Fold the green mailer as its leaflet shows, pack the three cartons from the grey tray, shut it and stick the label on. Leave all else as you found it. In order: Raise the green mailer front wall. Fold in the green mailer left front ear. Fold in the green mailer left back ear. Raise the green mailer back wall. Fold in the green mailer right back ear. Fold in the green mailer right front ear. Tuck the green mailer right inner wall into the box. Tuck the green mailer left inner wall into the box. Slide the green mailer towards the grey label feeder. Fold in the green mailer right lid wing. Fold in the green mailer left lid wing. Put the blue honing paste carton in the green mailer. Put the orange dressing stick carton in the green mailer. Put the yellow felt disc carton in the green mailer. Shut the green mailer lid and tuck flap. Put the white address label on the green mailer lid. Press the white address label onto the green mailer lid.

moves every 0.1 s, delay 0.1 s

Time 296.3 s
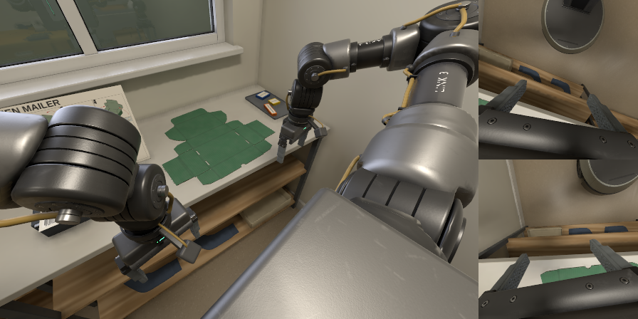C545 R546619375500600500428500431110e597526352 L466607287500600500427500431110e412516267

hold
R500497500 L500497500
R500491500e500492500 L500492500e500492500
R500484500e500483500 L500484500e500484500
R500477499e500478500 L500477499e500477499
R500473499e501476499 L500473499e500475498
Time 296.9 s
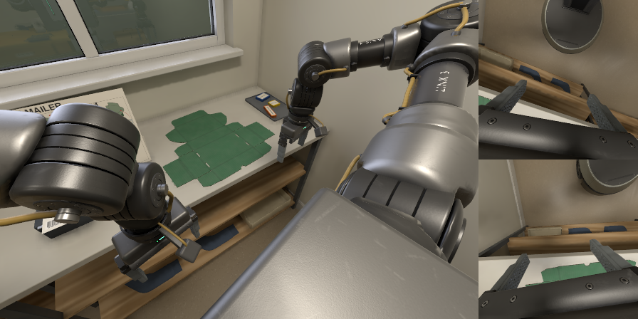C545 R546618375500600500428500431110e597525352 L466606287500600500427500431110e412515267

R499475500e500477499 L500475500e499477499
R500479500e500479500 L500480500e500480500
R500480500e500480500 L499480500e500480500
R500479500e500480500 L499479500e500479500
R500479499e500480500 L500479499e500479500
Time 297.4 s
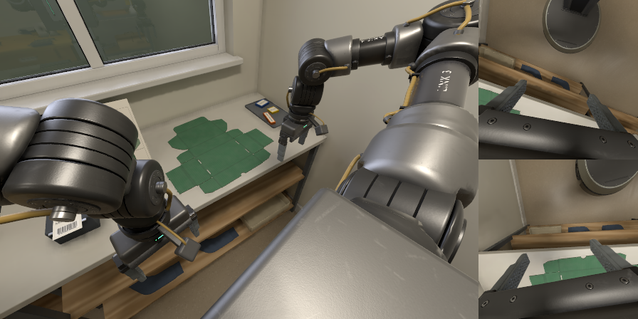C545 R546617375500600500428500431110e597525352 L466605287500600500427500431110e412514267

R500480499e500480500 L500481499e500480501
R500484500e499481501 L500484500e500482502
R500490500e499486502 L500490500e500488503
hold
hold
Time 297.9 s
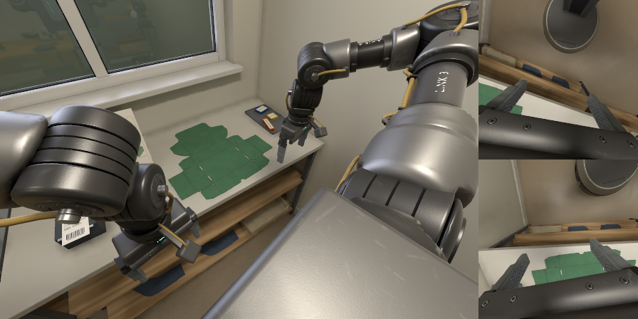C545 R546619375500600500428500431110e597526352 L466607287500600500427500431110e412516268

hold
hold
hold
hold
L501502501500498499500
L503509503501493498500
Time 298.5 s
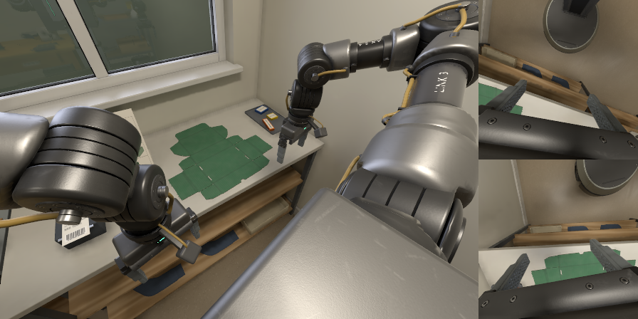C545 R546619375500600500428500431110e597526352 L466607287501600500428500431110e412516268

L505520505502485496500
L508531506502478493500
L512539507502471491500
L515545506502466490500e492545509
L518548504501462488500e493549507
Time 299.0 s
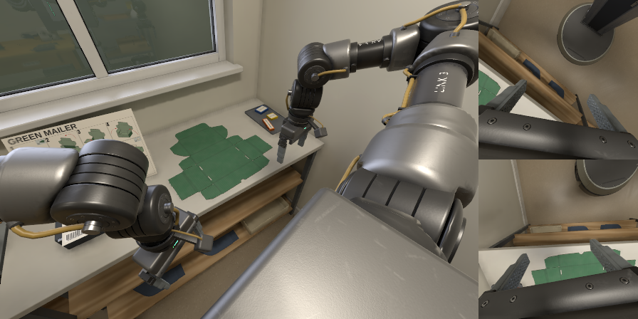C545 R546619375500600500428500431110e597526352 L472627291513599507471510405110e408533272

L521550501500459487500e493554505
L521549497498459487500e496556504
L521546494497461488500e500554501
L519539493497465489500e500545499
L517531492497471491500
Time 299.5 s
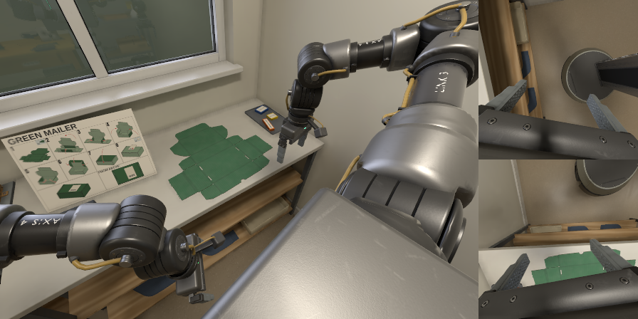C545 R546619375500600500428500431110e597526352 L482648289526595515534506406110e407560273

L513522493497478493500
L508513495498487495500
L503506497500494498500
hold
hold
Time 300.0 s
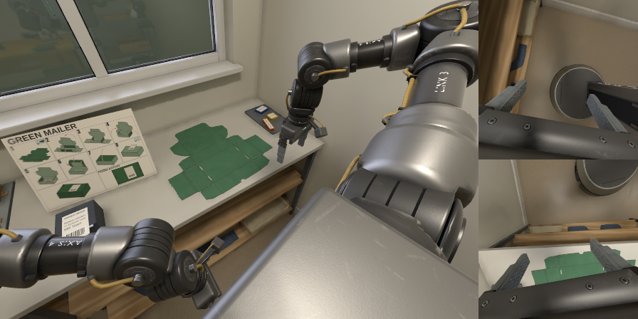C545 R546618375500600500428500431110e597526352 L485655287529594519555500416110e407569272

hold
R500500500
R500500500500499500500
R501501500500498501500
R502502499500496501500
R502502499499494502500 L500500500
R502503498499491502500e506503497
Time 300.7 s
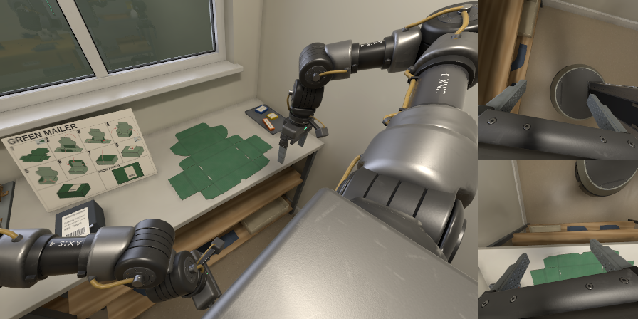C545 R546619375498600499431498427110e599528352 L485655287528594519554500416110e407569272

R502505498499489503500
R503506497499488503500e509507496
R502507497499486504500e511509495
R501508497500483505500
R500510496500481506500
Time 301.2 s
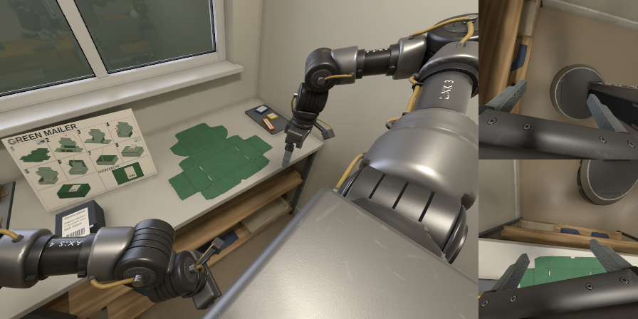C545 R547622374493600497448494415110e603532349 L485655287528594519555500416110e407569272

R497512495500479507500
R495513494500477507500e509520497
R492514493500475508500e508523498
R489515493501472509500e506524499
R485515492503470510500e503523500
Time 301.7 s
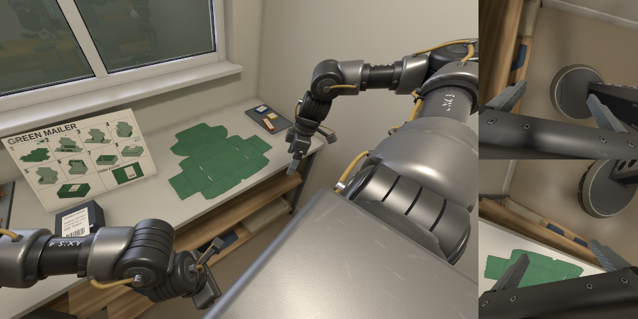C545 R545629371482598492488489401110e608543348 L485655287528594519554500416110e407569272

R481515491504468511500e503525501
R477515491505466512500e499528504
R474515490505465513500
R471513490507463513500
R469513489508462514500e490524509
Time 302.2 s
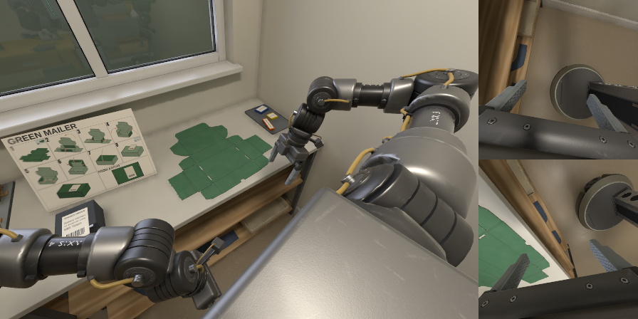C545 R533637366468593484548501412110e607557350 L485655287528594519554500416110e407569272

R466510490510461514500e486521510
R463508491512460515500e483517512
R463506490513459515500e480516513
R462504490514458515500e476514515
R463502491515458514500e475510515
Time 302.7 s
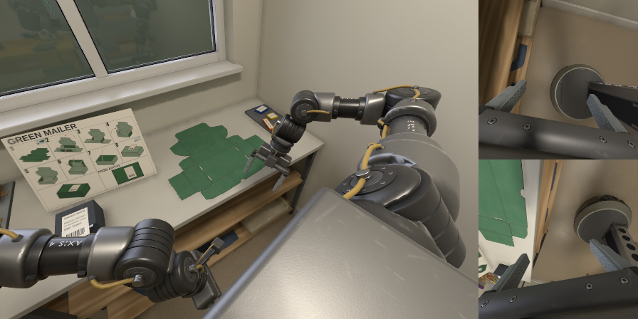C545 R515641361459588475589532469110e597566356 L485655287528594519554500416110e407569272

R464500492516459514500e473506516
R466498493516459514500e473502515
R468497494517460513500e472498515
R470495495517460513500e471494515
R473494496517461512500e473491513
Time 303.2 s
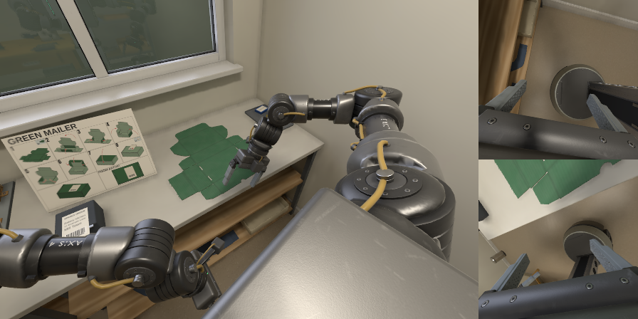C545 R497641358459586470573551546110e582567364 L485655287528594519554500416110e407569272

R475493498517462511500e473488512
R479493500517465510500e475485511
R481492502517466509500e477484509
R484491504517467508500e478483508
R486491505516469506500e477482508
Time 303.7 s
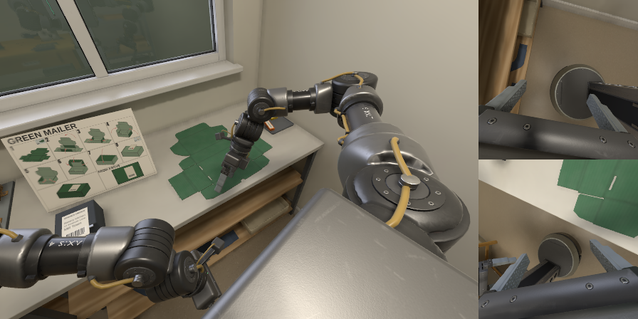C545 R486637358463588471517538591110e569559370 L485655287528594519554500416110e407569272

R489491506514472505500e481482504
R491492506513474505500e484480504
R493492507512477504500e485480502
R494492507511479503500e487484502
R495492507510482502500e488486501
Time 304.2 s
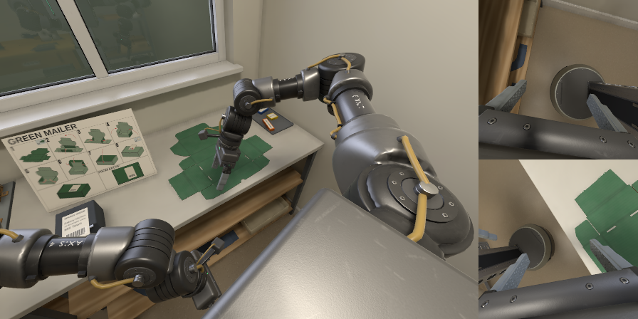C545 R480633362468592477466512593110e561550372 L485655287528594519555500416110e407569272

R496493507508485501500e490487501
R498494506507488501500e492488500
R499496504505491501500e496491500
R499497503504493501500e497494500
R499499501502496500500
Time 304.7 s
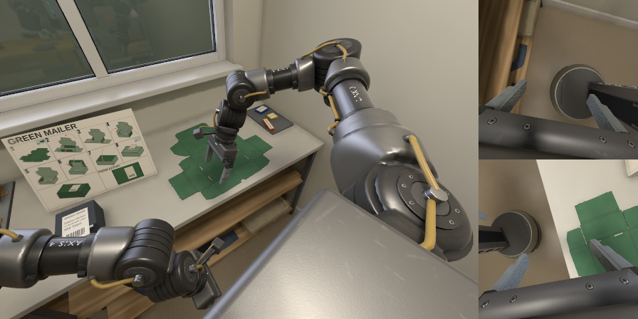C545 R479630364471594481448501585110e557544372 L485655287528594519554500416110e407569272

R499499501
hold
R500499500
hold
hold
B501500501
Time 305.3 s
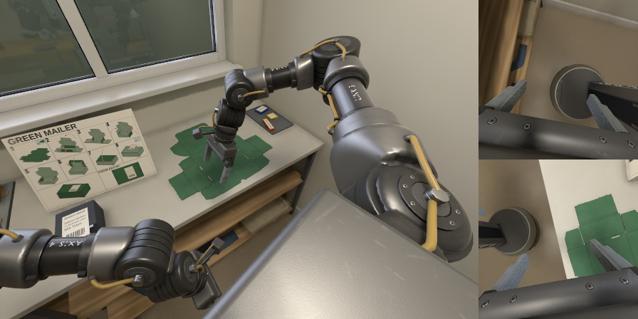C545 R479630365471594481446500584110e557544372 L485655287528594519554500416110e407569272

B502500507
B505500515
B508500524
B511500532
R497500500 B513500540
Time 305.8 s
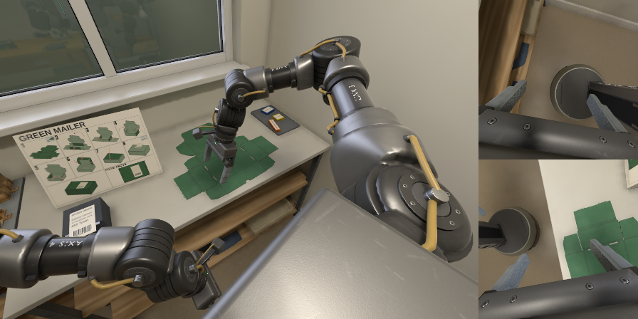C545 R479630365471594481446500584110e554544373 L485655287528594519555501416110e405569271

R498500499500499500500 B516501546
R499500499 B518501553
B521501559
R498500500 L498500500 B522501564
B524502571
